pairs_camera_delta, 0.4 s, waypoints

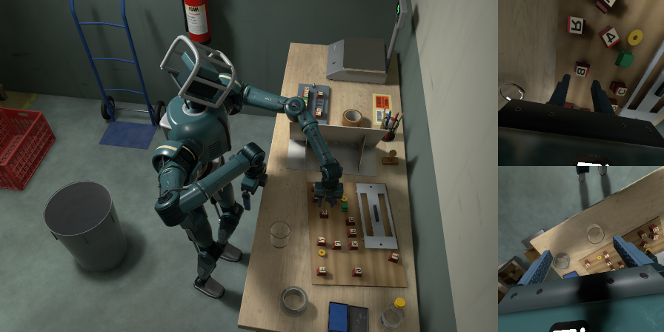R 19 99 1509, 3 65 76, 40 -70 58, 110. L 318 158 1774, 2 65 76, 100 5 -7, 39. Base. Camera 1560, -3 -65 -76

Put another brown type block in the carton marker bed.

R: position x=+0 y=+0 z=+0 | L: position x=+4 y=+37 z=+45 rotation rx=+0.0 ry=-0.3 rz=-0.3 | base forward=+0 left=+0 turn_left=+0.0
